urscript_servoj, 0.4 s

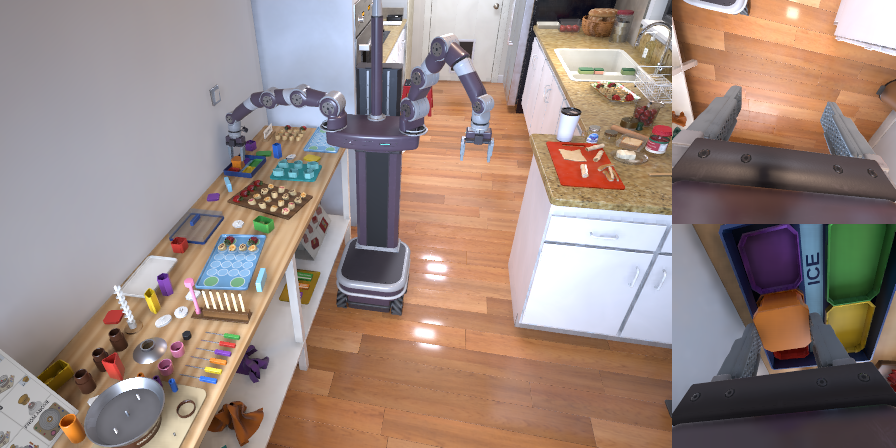R joints 98 81 5 38 7 54 -99, -3 -756 61, 9 -5 -99, 7 100 -5, 58. L joints 49 18 5 113 0 44 -49, 295 457 293, 0 0 -100, 0 100 0, 94. Torso joints 782. Base. Camera 2014 309 1154, -79 -21 -58, -22 97 -5
servoj([1.7178, 1.4056, 0.0941, 0.6685, 0.1171, 0.9374, -1.7201]) # right
rq_move(99) # right
servoj([0.8510, 0.3209, 0.0871, 1.9674, -0.0001, 0.7676, -0.8510]) # left
rq_move(0) # left
set_torso([0.782])
set_base([0.000, 0.000, 0.0000])

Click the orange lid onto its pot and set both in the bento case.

servoj([1.7160, 1.3977, 0.1015, 0.6781, 0.1122, 0.9214, -1.7171]) # right
rq_move(66) # right
